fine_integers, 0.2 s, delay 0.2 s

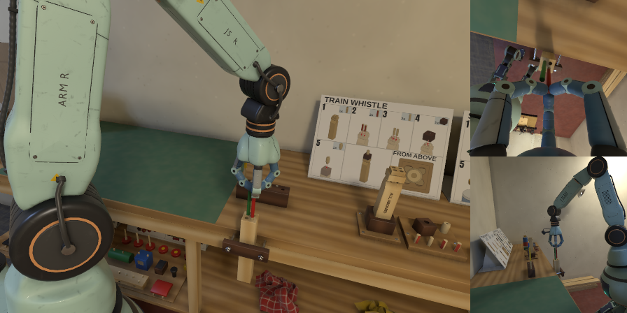R 312 -127 153, 0 0 -100, 1 -100 0, 3, tips 0 -10 132, 9 5 132, -8 4 132. Camera -173 -370 525, 75 47 -46, 54 -84 4
31223,-12741,15282,-31381,-235,-56,315,0,-972,13157,889,508,13173,-755,447,13186

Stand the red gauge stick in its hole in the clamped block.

31263,-12707,15564,-31375,-237,-58,741,0,-1287,13166,1192,658,13187,-1054,600,13201
